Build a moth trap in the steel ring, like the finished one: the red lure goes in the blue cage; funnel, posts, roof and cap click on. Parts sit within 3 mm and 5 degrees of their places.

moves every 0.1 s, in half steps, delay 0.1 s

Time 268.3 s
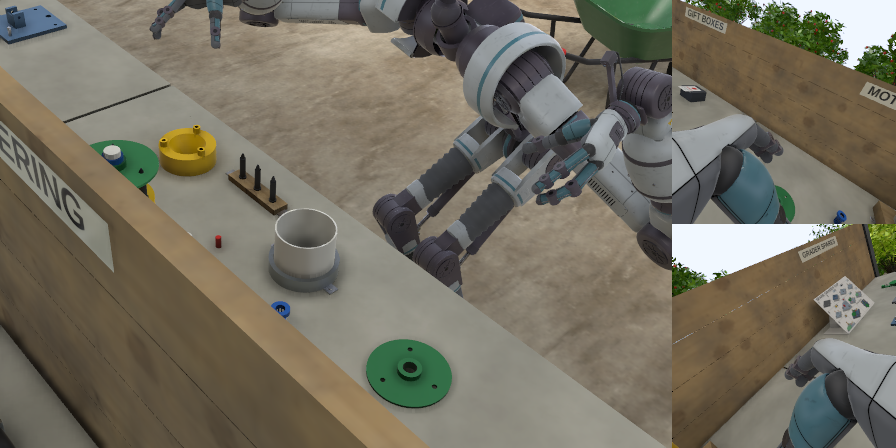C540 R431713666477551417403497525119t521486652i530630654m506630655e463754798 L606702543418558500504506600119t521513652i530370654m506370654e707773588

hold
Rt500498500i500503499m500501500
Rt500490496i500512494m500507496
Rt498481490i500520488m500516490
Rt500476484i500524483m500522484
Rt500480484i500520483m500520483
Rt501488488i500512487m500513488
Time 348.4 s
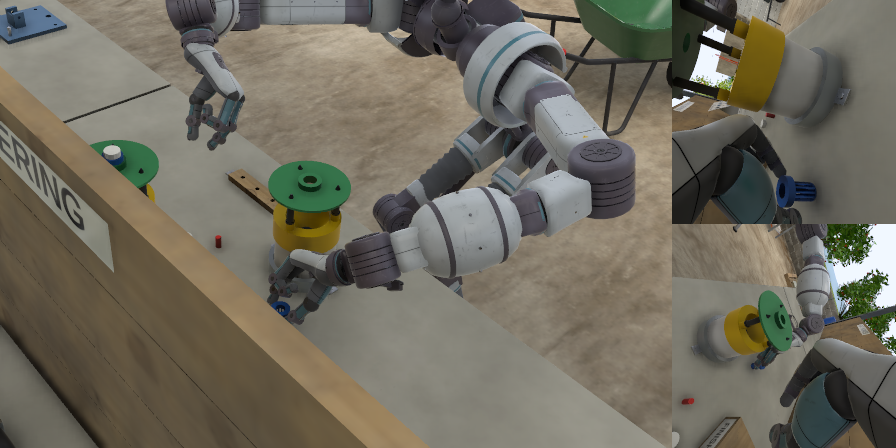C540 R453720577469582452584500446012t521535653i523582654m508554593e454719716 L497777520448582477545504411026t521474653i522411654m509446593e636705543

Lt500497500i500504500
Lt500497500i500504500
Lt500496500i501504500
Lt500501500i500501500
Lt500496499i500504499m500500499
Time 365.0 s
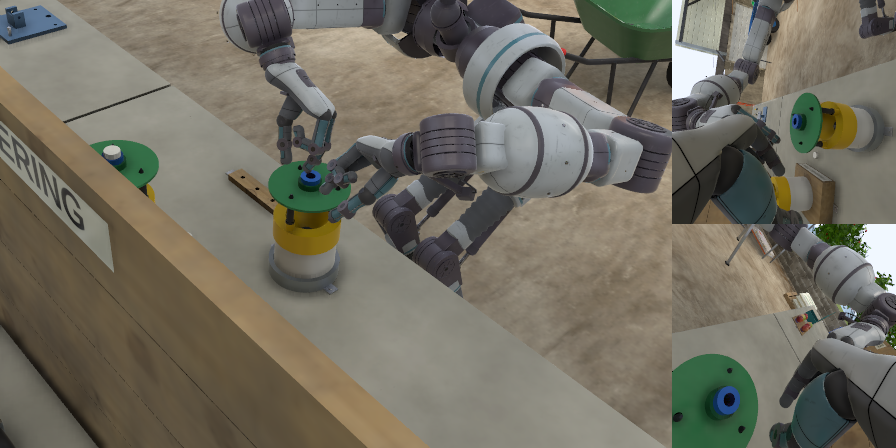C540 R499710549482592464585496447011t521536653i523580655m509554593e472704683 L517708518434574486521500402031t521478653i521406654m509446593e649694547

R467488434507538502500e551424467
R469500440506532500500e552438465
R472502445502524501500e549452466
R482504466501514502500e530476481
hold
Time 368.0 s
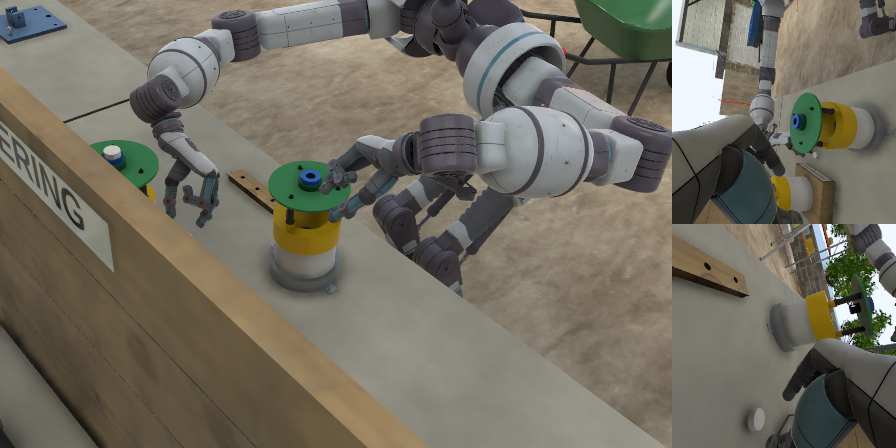C540 R443772579484580442594495467030t521523653i522593655m509555593e453741723 L517708518434574486521500402031t521478653i521406654m509446593e649694547

R496530487
R496540485
R495538489t500503500i500497500
R498538494t500506500i501494500
R499536498i501494500e504514499
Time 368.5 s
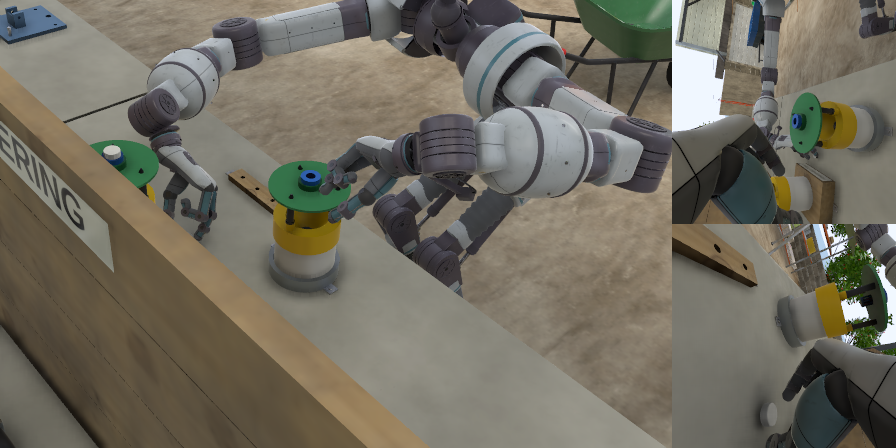C540 R442781576484580442594495467026t521526653i522590655m509555593e455746719 L516708518434574486521500402031t521478653i521406654m509446593e649694547

R500522500t500504500i501494500
Rt500504500i500494500
Ri500494500
R499502498t502504500i501494500
Rt502505500i501494500
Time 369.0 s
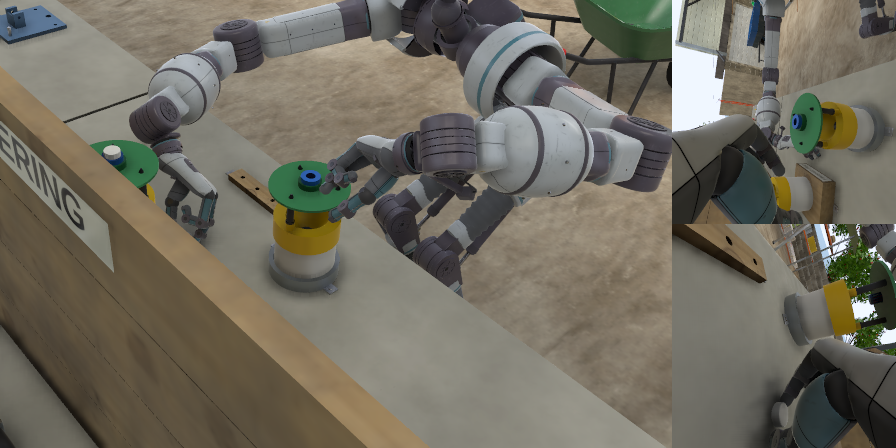C540 R442783577483580442594496467018t519530653i523582655m509555593e455747720 L516708518434574486521500402031t521478653i521406654m509446593e649693547

Rt502505500i501494500
Rt502505500i501494500
Rt502505499i501495498
Rt502510498i501491497m500500496
Rt503515496i502486495
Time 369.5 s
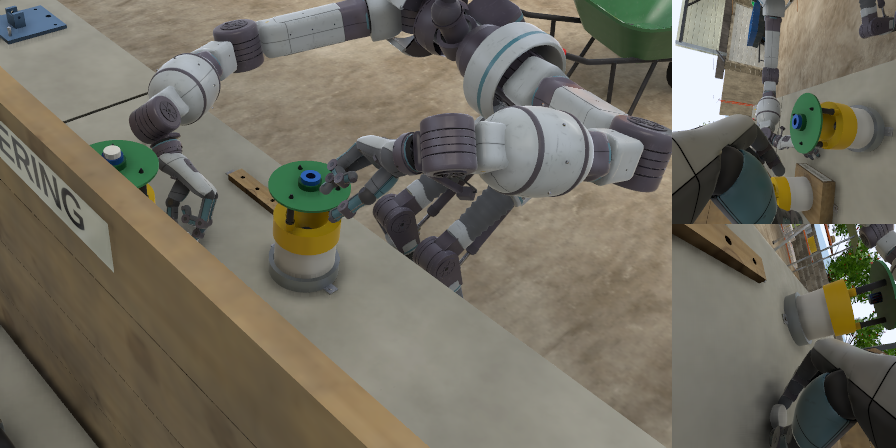C540 R442783576483580442594496467013t520532653i524576655m509555592e455747719 L517708518434574486521500402031t521478653i521406654m509446593e649693547

Ri502487496m500500496
Rt503515497i502486496m500500496
R500494500m500500496
R500476500m500500496
R500450500t503513497i502488496m500500496
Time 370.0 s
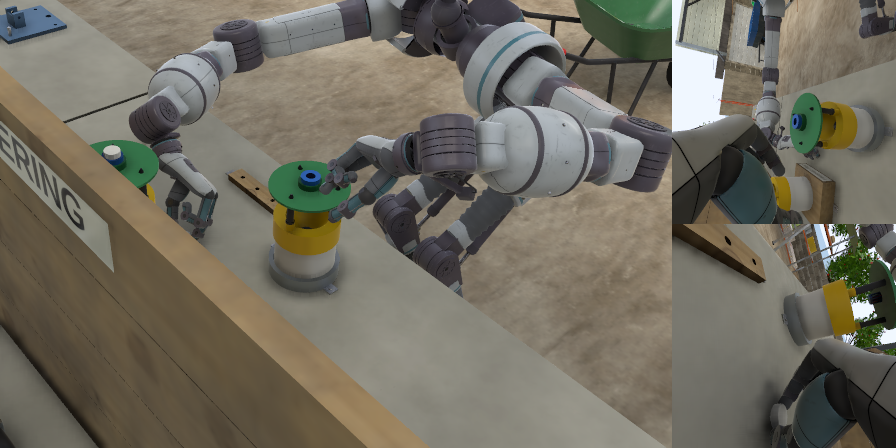C540 R442782576484580442594495467012t520533653i524576655m509555585e455746719 L516708518434574486521500402031t521478653i521406654m509446593e649693547

R504424499t502508498i501492498m500500496e493458496
R508406498500498500500t501507499i501494499m500500496e492444494
R512396497m500501497
R517394495500498500500i501493498
R523394494500496500500e501446487
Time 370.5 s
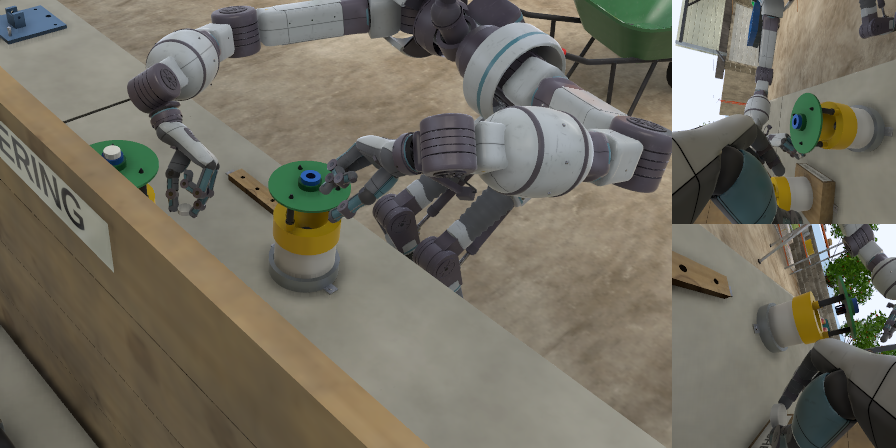C540 R443761576484580442594495468013t520533653i524577655m509556580e454736719 L517708518434574486521500402031t521478653i521406654m509446593e649694547

R531394493e501442487
R539398491500496500500e503442489
R549406491
R556412486500498500500
R567420486500496500500
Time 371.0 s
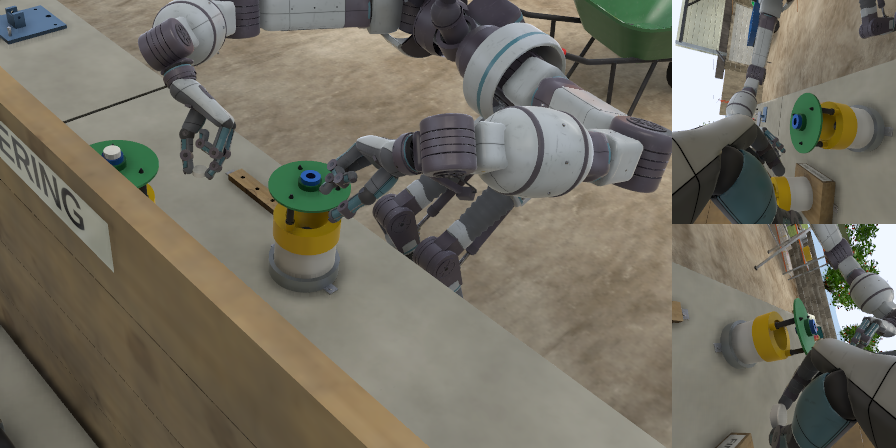C540 R455733574485580441595496470013t520533654i524577655m509556579e455720714 L516708518434574486521500402031t521478653i521406654m509446593e649694547

R578428482e509456481
R586440480500496500500e510458485
R594450480e511464478
R598466479500496500500e511474480
R602478478
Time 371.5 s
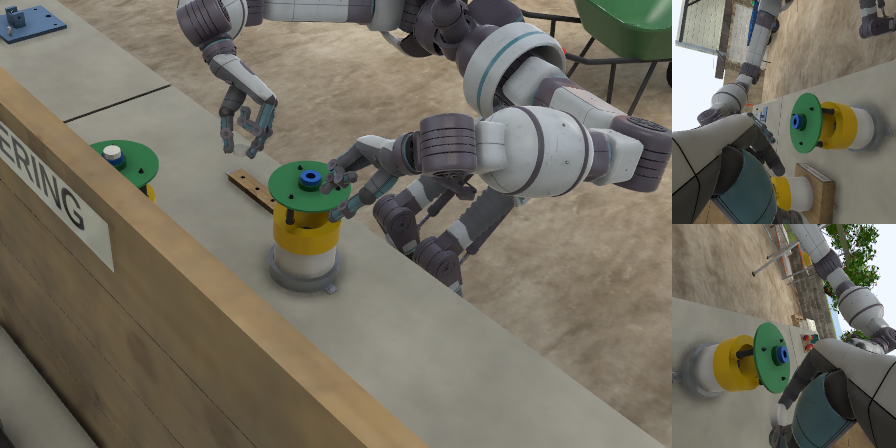C540 R475719569487580441596496473013t520533654i524577655m509556579e457712710 L517708518434574486521500402031t521478653i521406654m509446593e649694547

R604490477
R604502477499498498500e511494474
R594510480e511492478
R577516485500496500500
R551514490
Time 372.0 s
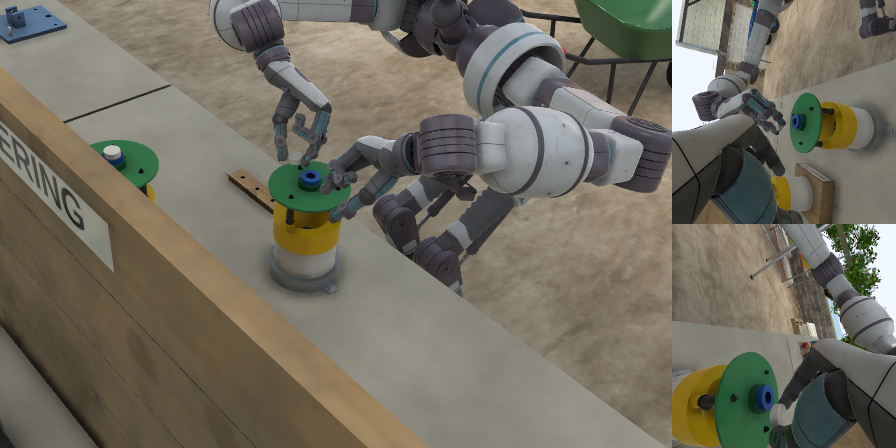C540 R503718563488580441597496475013t520533654i524577655m509556579e460707703 L516708518434574486521500402031t521478653i521406654m509446593e649693547

R522512496
hold
R500500500
hold
hold
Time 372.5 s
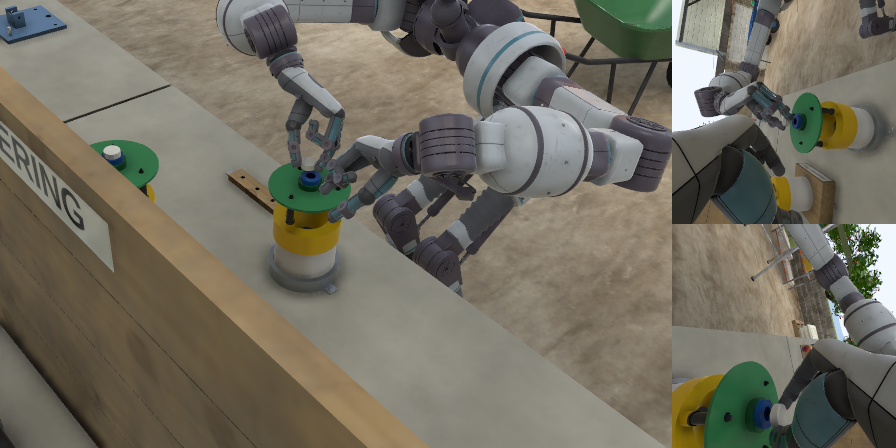C540 R506720563488580441597496475013t520533654i524577655m509556579e461708702 L516708518434574486521500402031t521478653i521406654m509446593e649693547

R505502495502500499500
R508506490506500498500
R506508492
R501508496
R500514500
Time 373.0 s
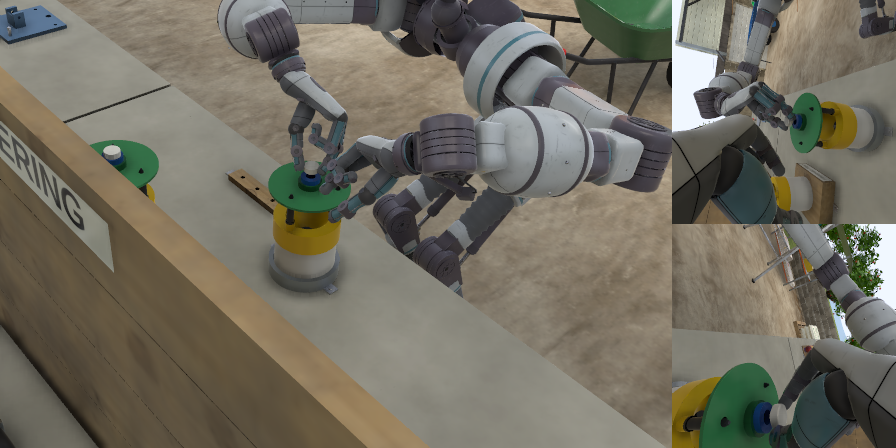C540 R507721561489581443597496475013t520533654i524577655m509556579e462708699 L517708518434574486521500402031t521478653i521406654m509446593e649693547

R501518502
hold
R498504501
Rt500507498
Rt500505498i501495499
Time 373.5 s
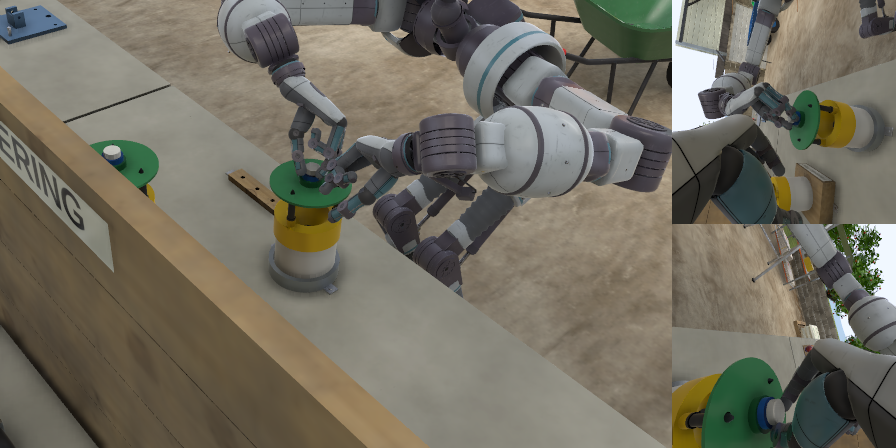C540 R507723561489581443597496475007t520537653i524573654m509556579e461709699 L517708518434574486521500402031t521478653i521406654m509446593e649693547

R500498500t500507498i501493498
R499486498t501508498i501492498e503482497
R501474498t502506499i501494499m500500499
R502476499t502500500i500500501
Rt502499501i500501501
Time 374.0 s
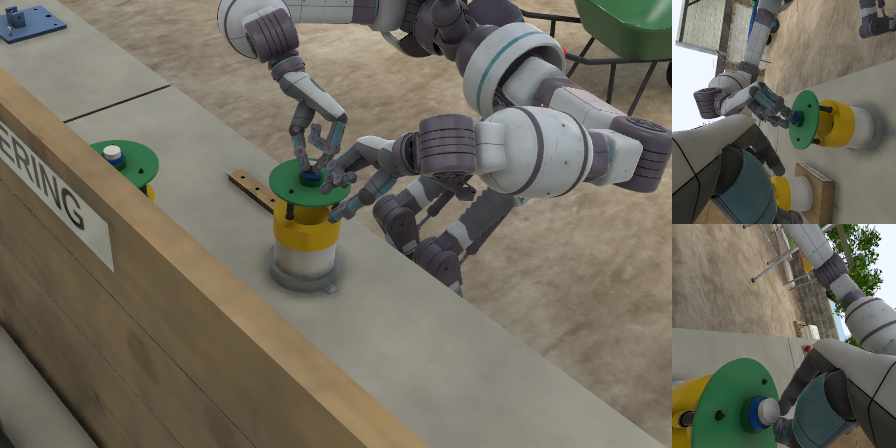C540 R507720561489581443597496475000t521543651i525567653m509556579e462706699 L517708518434574486521500402031t521478653i521406654m509446593e649694547

Rt501500501i500499500m500500501
hold
Rt501502500i500497499
Rt501503500
R500490500
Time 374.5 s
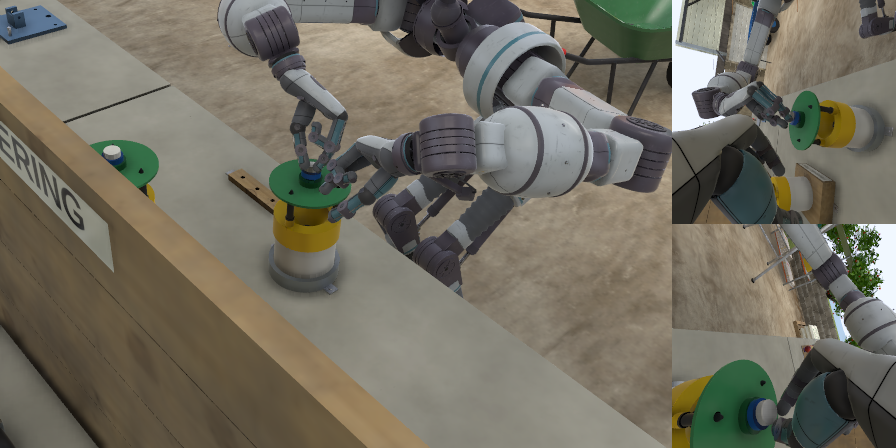C540 R507720561489581443597496475000t521543652i525566653m509556579e462706699 L516708518434574486521500402031t521478653i521406654m509446593e649694547

R500468500502500499500t500503500i500498500
R498458494510500497500t500503499i500497499
R498470484523500492500t499499501i499505502m500499513
R498496478532500487500t500501501i500502502
R496520478534500487500e540486441 Le500500500
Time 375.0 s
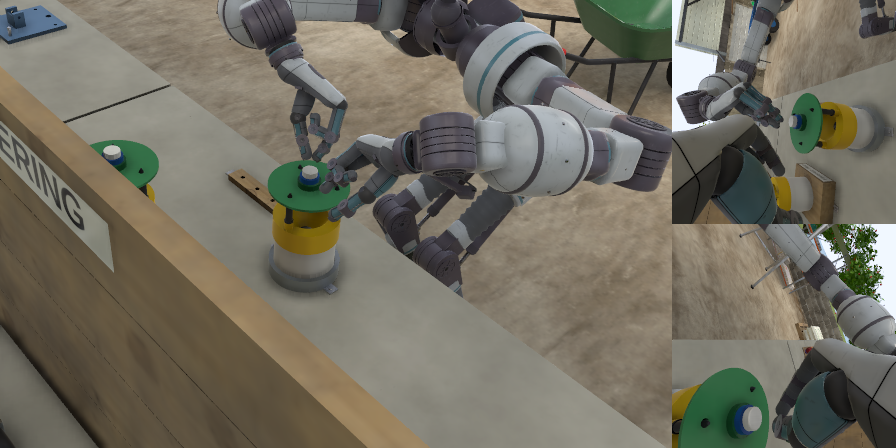C540 R507714559493589454597494475000t521545653i525568655m509554590e468702691 L517707518434574486521500402031t521478653i521406654m509446593e649693547

R497522488525500491500t500504501i500497501
Rt500504500
R501500502t500505500i500498500
Rt500504499i501495499
Rt501509497i502489497m500499497
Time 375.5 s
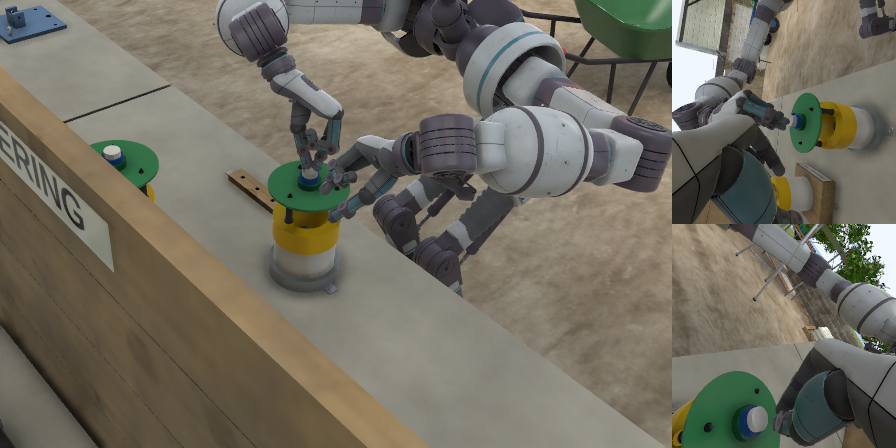C540 R507717558497593464596493474000t521549654i525566656m509555592e471701686 L516708518434574486521500402031t521478653i521406654m509446593e649693547

Rt500504499i500495499m500499496
Ri500496499
Rt500503499i500497499m500500497
Rt500503499i500499500m500500499
Rt501504499i501498499m500500501
R498500501i501496499m500500501 L500504500
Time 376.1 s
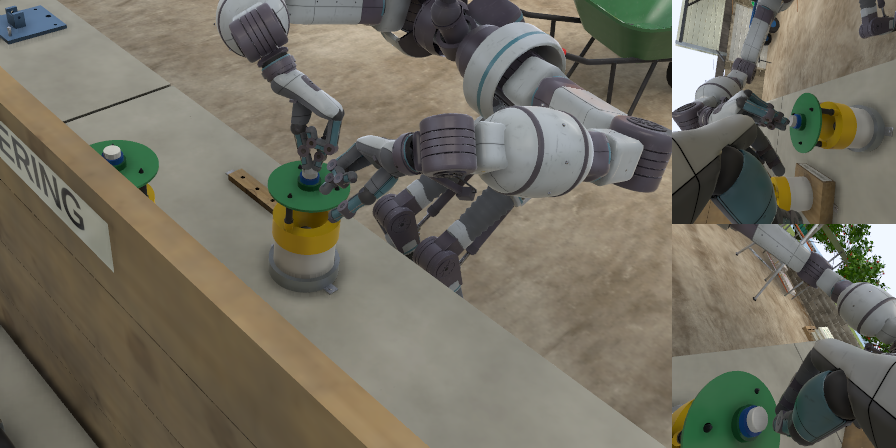C540 R507717558497593464596493474000t521549653i525566655m509554588e471701686 L516708518434574486521500402031t521478653i521406654m509446593e649693547

R493500506494500502500t501498499i500503500m500500501 L498526501501498498500
R488502510489500505500t500488500i498516502m500500503 L497554503501494496500
R483502515487500506500t500481499i497525501m500500504 L495582505502488493500
R483502513487500506500t500483500i497523500 L496598507504482493500
R485502513487500504500 L496608507506478490500
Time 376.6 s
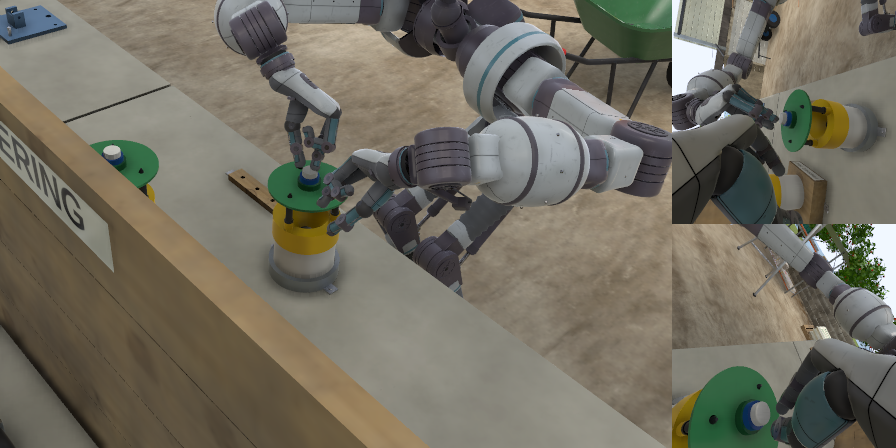C540 R504717560494591459596494474006t521538653i524576658m509554591e468702690 L516718519437576483526500403031t521478653i521406654m509446593e651696547

R485504513487500506500i499504498 L495612505505476488500
R485504513487500506500t500499500 L493612506505476488500
R483504515487500506500 L496612507505478488500
R485504513487500504500e482510532 L496610507505478488500
R487502512488500503500 L495606505506480490500
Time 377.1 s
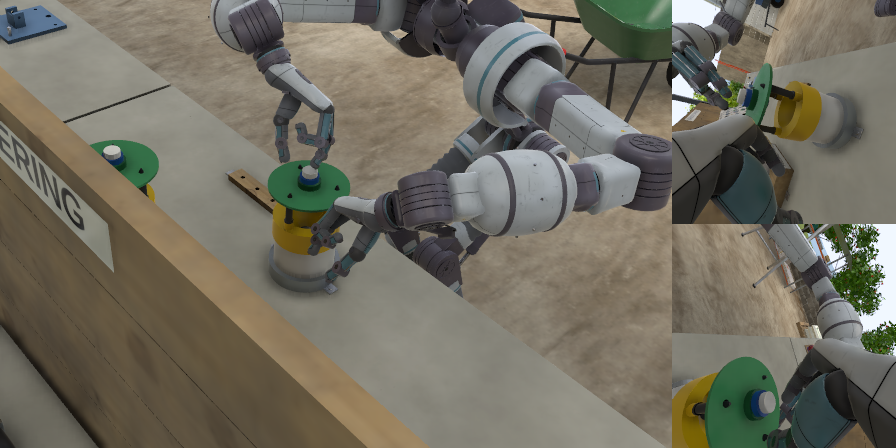C540 R500717562490585448597496475022t521528653i522588655m509554593e463706698 L515747520450583475545501411031t521478653i521406654m509446593e655703547

R490502509492500502500 L495590505504486493500
L497570505501492496500
R500500500 L499538502499496498500
hold
hold
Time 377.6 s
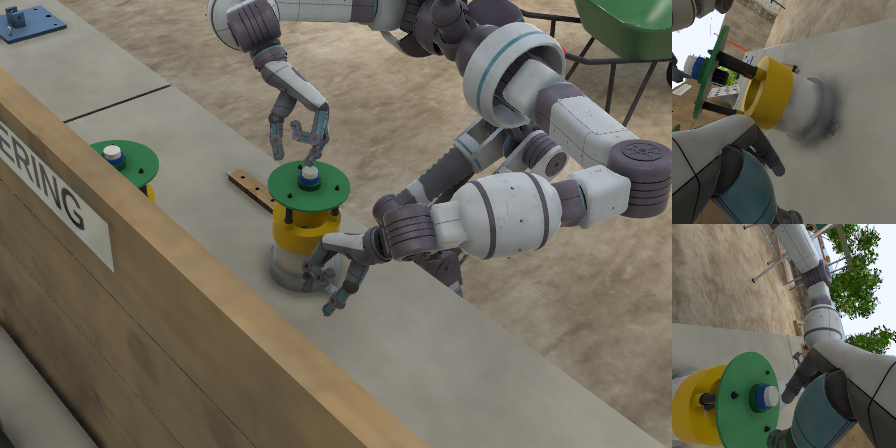C540 R498718564489581443597496475022t521528653i522588655m509554593e461707702 L514768521458586472555500417031t522478653i521406654m509446593e654706546

Rt500501500
hold
hold
R499502498
hold
hold
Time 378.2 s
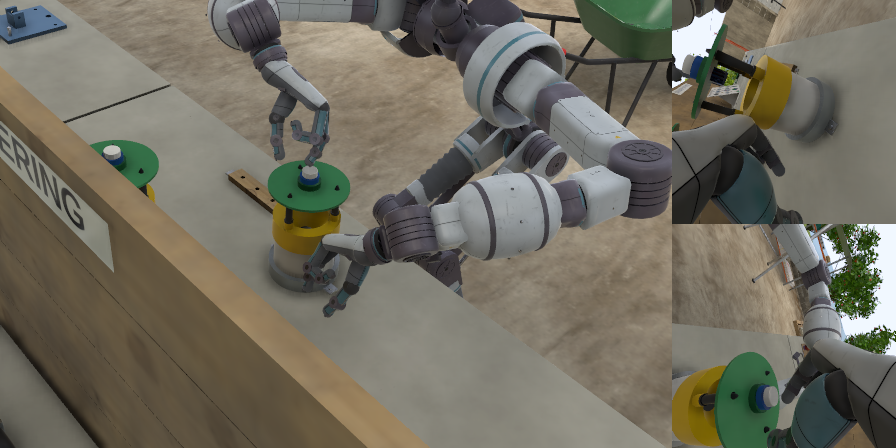C540 R498718564489582443597496475022t522529653i522588655m509554593e461707702 L515768521458586472555500417031t521478653i521406654m509446593e654706546

R498500501
hold
hold
R500504500
R502510501
R502514501
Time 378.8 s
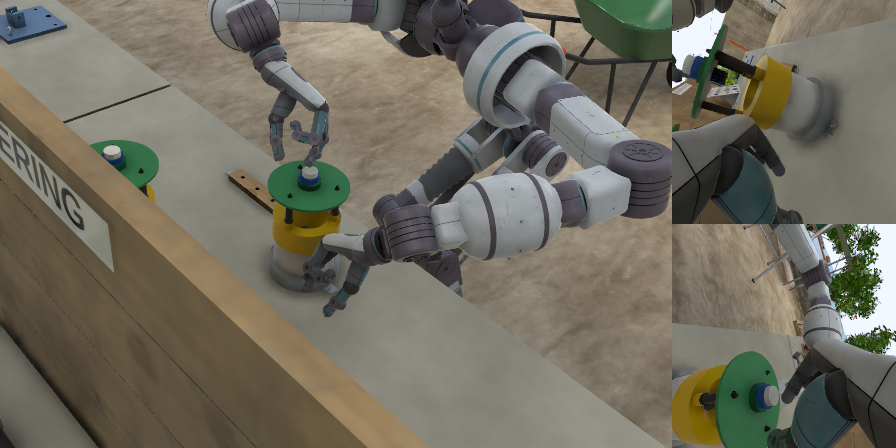C540 R498718564489582443597496475022t521529653i522588655m509554593e460708702 L515767521458586472555500417031t521478653i521406654m509446593e654706546

R501514502
R501516502
R498518501
R498526499
R498532499e498508501
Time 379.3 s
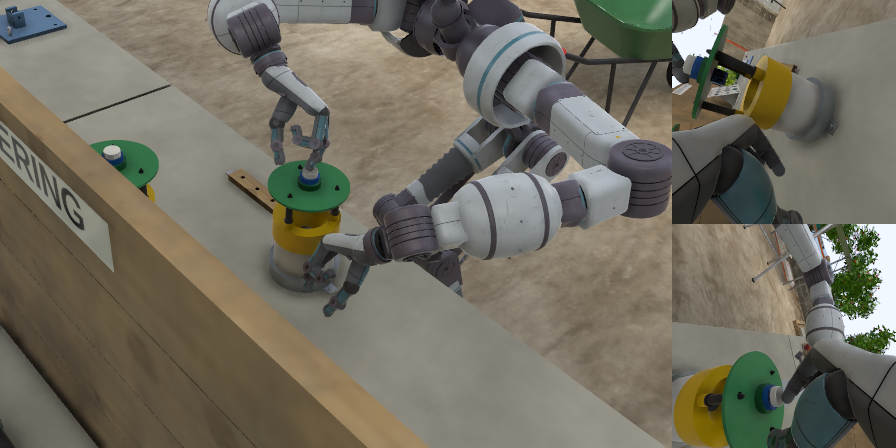C540 R498721564489581443597496475022t521529653i522588655m509554593e460710703 L515767521458586472555500417031t521478653i521406654m509446593e654706546

R497540497
R497546497
R498550494i501498501
R500552492
R500552492i501496501
